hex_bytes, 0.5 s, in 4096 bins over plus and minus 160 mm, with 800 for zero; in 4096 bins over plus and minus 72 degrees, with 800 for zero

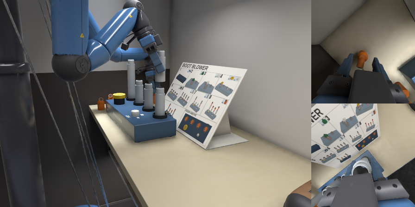R 19 72 839, 44 90 -2, -6 0 -100, 41. L 5 250 1348, 22 97 -11, -44 0 -90, 60. Base. Camera 330, 0 24 97, 100 -1 0

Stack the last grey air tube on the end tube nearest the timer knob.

7E37F28377FF7F1801AAA8058038078008008005BC800800800
